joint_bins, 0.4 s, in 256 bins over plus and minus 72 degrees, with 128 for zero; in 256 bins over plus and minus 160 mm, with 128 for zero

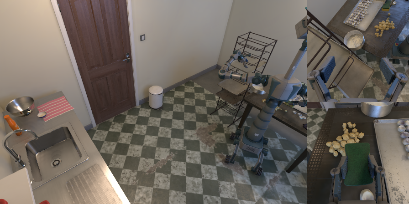R joints 75 92 -124 129 -35 11 -102, 285 -244 847, 34 73 -58, 91 -42 1, 45. L joints -4 80 32 115 124 -80 118, 384 345 1161, 30 -69 -66, -95 -13 -30, 96. Torso joints 375. Base. Camera -1864 485 2256, 67 34 -66, 45 -89 0

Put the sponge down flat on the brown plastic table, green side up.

128 128 128 128 128 128 128 113 128 128 128 128 128 128 128 255 128 128 128 128
